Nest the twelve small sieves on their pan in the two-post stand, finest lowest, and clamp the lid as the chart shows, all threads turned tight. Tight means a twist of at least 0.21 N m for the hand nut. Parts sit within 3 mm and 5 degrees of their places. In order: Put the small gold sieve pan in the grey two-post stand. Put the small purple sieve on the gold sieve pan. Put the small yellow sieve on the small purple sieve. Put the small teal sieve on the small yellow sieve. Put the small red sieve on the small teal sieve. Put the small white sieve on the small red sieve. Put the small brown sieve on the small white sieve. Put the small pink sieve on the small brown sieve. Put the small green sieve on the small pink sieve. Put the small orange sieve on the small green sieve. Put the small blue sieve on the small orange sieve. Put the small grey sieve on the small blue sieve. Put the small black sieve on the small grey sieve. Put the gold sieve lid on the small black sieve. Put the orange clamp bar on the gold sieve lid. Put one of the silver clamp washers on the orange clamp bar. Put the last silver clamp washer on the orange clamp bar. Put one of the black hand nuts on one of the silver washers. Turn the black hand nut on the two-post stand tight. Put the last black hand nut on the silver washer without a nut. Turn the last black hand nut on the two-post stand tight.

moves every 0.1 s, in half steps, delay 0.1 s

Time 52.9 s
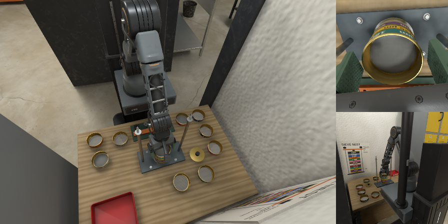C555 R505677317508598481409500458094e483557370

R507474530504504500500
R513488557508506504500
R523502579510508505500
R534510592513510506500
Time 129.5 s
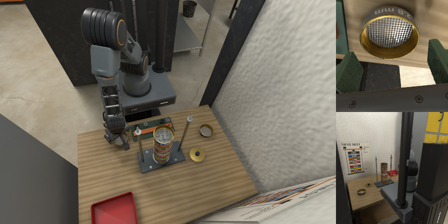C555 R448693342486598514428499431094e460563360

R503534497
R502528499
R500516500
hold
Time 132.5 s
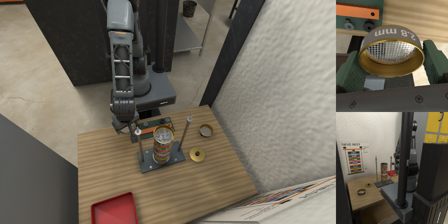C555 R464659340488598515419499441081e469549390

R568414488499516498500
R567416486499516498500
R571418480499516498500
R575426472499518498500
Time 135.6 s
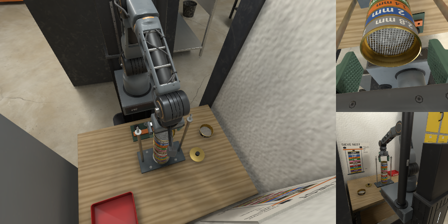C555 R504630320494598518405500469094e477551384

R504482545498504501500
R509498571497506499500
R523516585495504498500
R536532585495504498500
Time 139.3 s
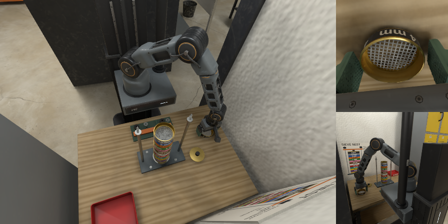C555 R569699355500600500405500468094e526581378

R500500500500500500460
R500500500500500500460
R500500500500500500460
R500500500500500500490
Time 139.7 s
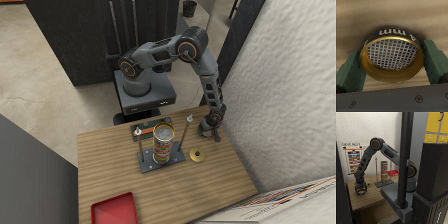C555 R569699356501600500405501468081e526580378

R500498500500500500490
R500488500500500500490
R500474500
R500454500
R500436500
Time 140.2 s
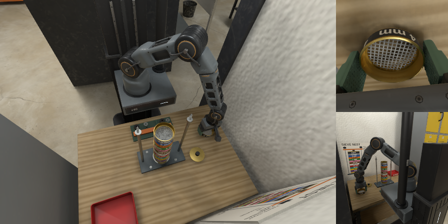C555 R569697356500600500405500468081e525579378

R500428500
R500434500
R500458500
hold
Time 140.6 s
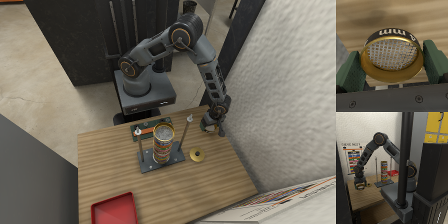C555 R569683356501600500405501468081e519571381

hold
hold
R481478494
R459454487
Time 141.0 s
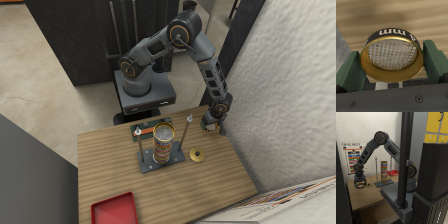C555 R569681356500600500405500468081e518570382

R439432484
R429422482
R425418481501498502500
R422416480
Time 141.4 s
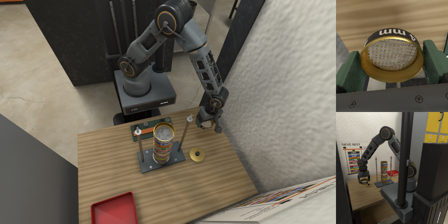C555 R558669353501600500405501468081e506560384

R421416478
R423418477
R423418477
R423418477498500501500
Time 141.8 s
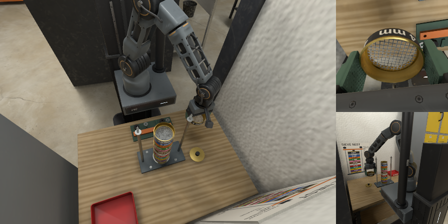C555 R541652349501600500405501468081e488551391

R422416474
R420418470
R420426463
R419434453
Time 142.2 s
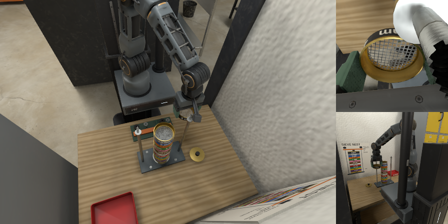C555 R525634344501600499405501467081e474547400

R421448438
R429462424
R449484414501502502500
R467500416501504502500
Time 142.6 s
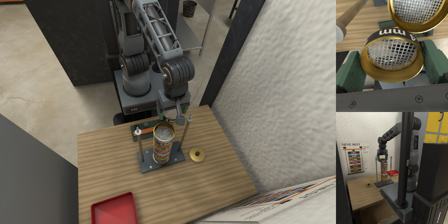C555 R509623332501600499405501468081e470547403

R483518436
R491528463
R496526484
R500520494
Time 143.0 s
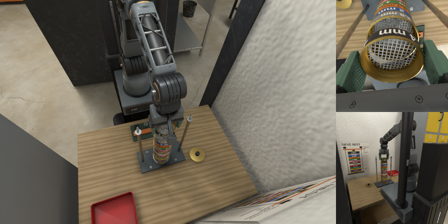C555 R504626319500600500405500469081e474548393

R501514497
R500512500
R500508500
R500506500
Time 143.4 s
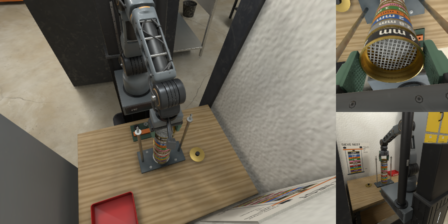C555 R504629318500600500405500469081e474549391

hold
hold
R500502500500500500514
hold
hold
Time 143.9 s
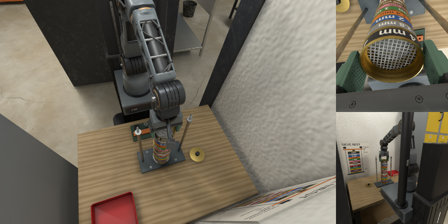C555 R504630318500600500405500469081e474549391

hold
R500500500
hold
R500496500
R500476500
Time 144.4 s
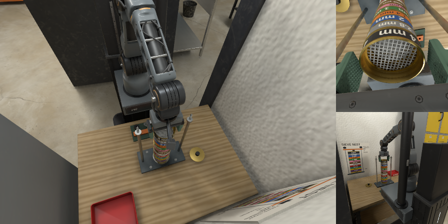C555 R504630318500600500405500469094e474549391

R500454500500500500460
R500446500500500500460
R500454500500500500460
R500472500
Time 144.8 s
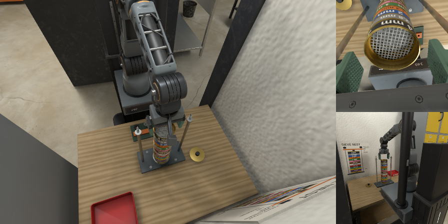C555 R504623318500600499405500469094e473548393

R500490500500500500461
R500500500
hold
hold
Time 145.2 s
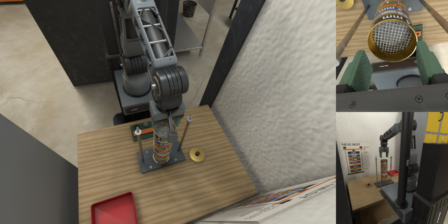C555 R504619318500600499405500469060e473548394

hold
hold
B496500500
B486500500
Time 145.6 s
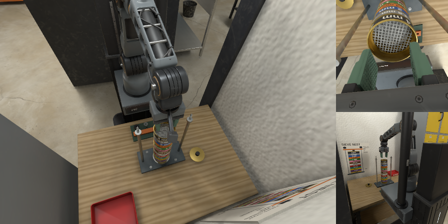C555 R504619319500600499405500469048e473548394

B471500500
B456500500
B446500500
B442500500
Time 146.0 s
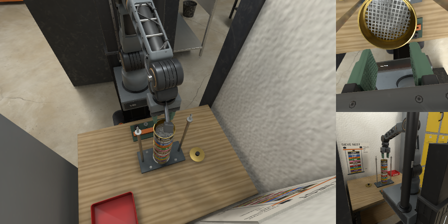C555 R501619328500600500405500469048e469548404

B444500500
B448500499
B459500499
B473500500
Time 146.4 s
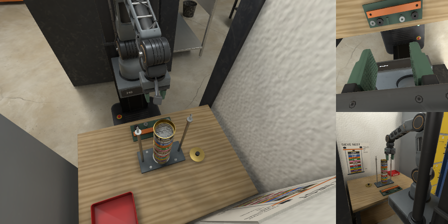C555 R493619351500600499405500469048e462548427

hold
hold
hold
hold
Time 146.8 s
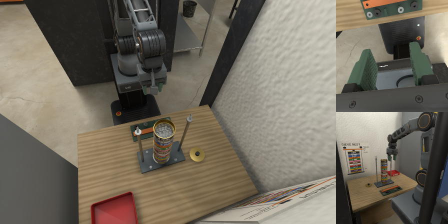C555 R491619357500600499405500469048e460548433

R503502501
R519518493
R536538489500502500500
R554556484497504499500
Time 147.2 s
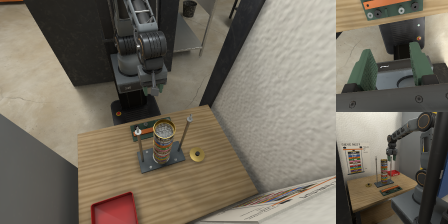C555 R492620357500600499405500469048e460548432

R565568480497506499500
R571572478497506499500
R573574477497504499500
R575576478497504499500
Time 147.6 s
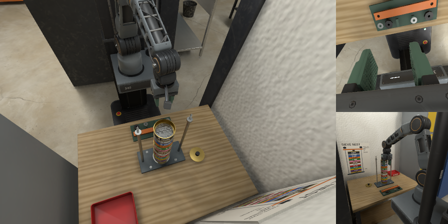C555 R505634353500600498404500473048e467551422

R575574477496506500500
R573574477496506500500
R573574477497504497500
R572574475497504497500
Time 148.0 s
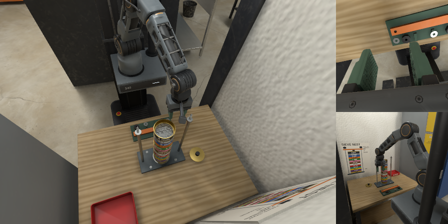C555 R520649348500600496403499477048e479559411

R573576473497504499500
R571574472497504499500
R569576468497504499500
R567576462497504499500
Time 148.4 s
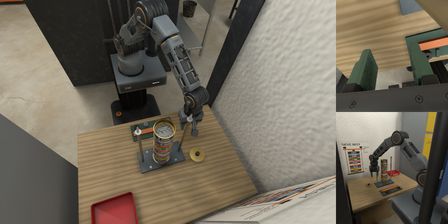C555 R535665342501600495402500479048e490571401

R566576459497504499500
R560572454497504499500
R555570454497504499500
R544558458
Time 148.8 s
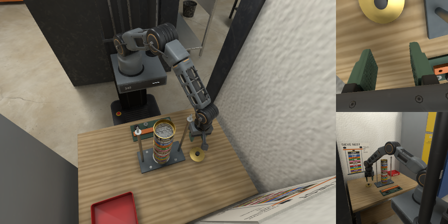C555 R549680334500600494402499482048e501589393

R533542468
R516522481
hold
R499500498
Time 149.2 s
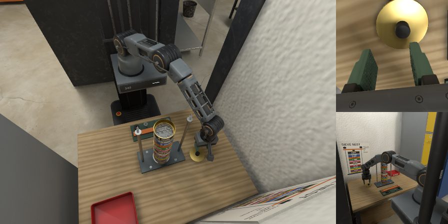C555 R556690327501600493401499483048e505605388

hold
hold
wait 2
R498498501
hold
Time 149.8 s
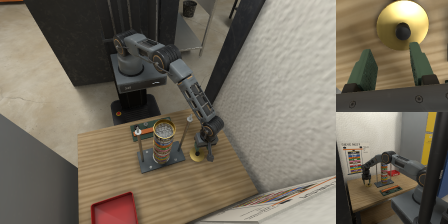C555 R556690327501600493401500483048e505605388

hold
hold
R490506485
R483512470
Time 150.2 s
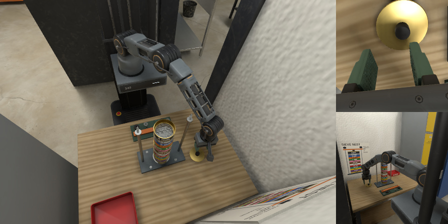C555 R555690327501600493401500483048e505604388

R480524469
R486532480
R494536489
R498534494
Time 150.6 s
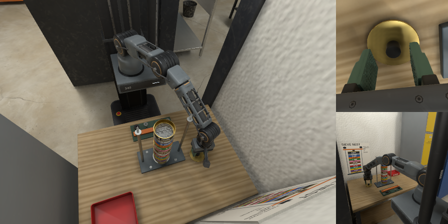C555 R552695321501600493401500483048e504610385

R500520500
R500508500
hold
R500500500499500498460
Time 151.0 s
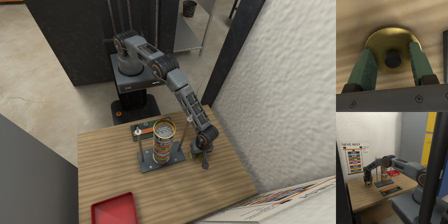C555 R552699321501600493401500483048e504613385

R500500500499500498460
R500498500500500500460
R500500500500500500460
R500500500500500500465
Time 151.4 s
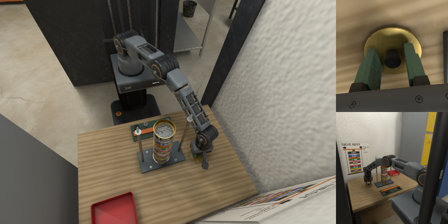C555 R552699321501600493401500483031e504613385

hold
hold
hold
R500496500
R500488500
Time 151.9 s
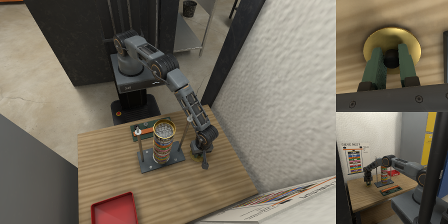C555 R552699321501600493401500483021e504613385

R500474500
R500452500
R500436500
R500428500
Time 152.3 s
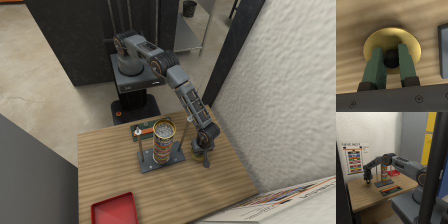C555 R552692321502600493401500483021e503609385

R500432500
R500456500
hold
hold
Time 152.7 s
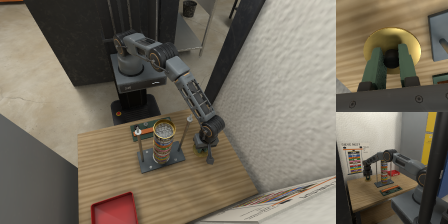C555 R552681321501600493401500483021e502602387

hold
R495470493
R491440486498500501500
R484410480497500499500
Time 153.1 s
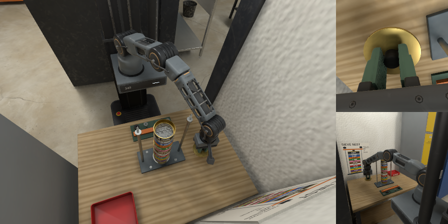C555 R551677320501600493401500483021e502601387

R480398475497500499500
R472390472497500499500
R466392472
R460396472498498501500
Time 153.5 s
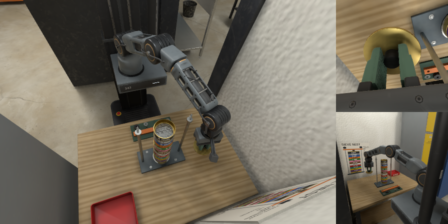C555 R546656315502600490401501483021e498593388

R455398472496498501500
R447400473
R442402475
R435408481500498500500
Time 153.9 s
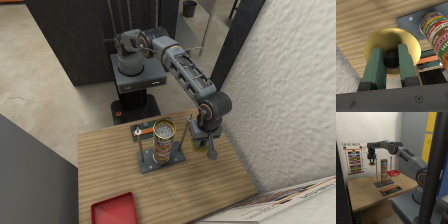C555 R536635310502599489402500482021e492587387

R429414492
R420432508
R413452524503500501500
R410478538504500500500
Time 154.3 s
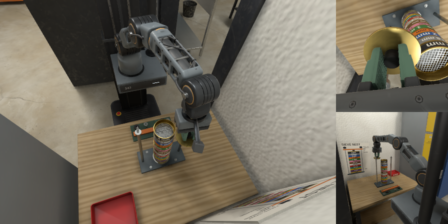C555 R520619310502599489402500482021e484578390

R412498544506500500500
R433516538505500502500
R460524524
R485520510
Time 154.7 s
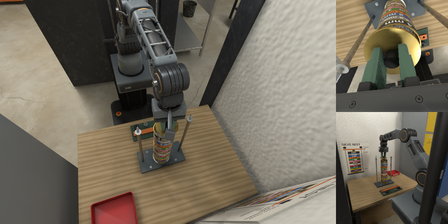C555 R505619318502600492402500481021e473564399

hold
R498500501
hold
hold
R502504499
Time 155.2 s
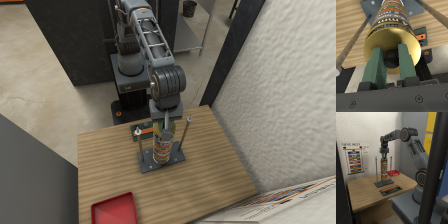C555 R503621318501600492402500481021e472563401

R504510499499500498500
R504514499
R500512500
R500510500
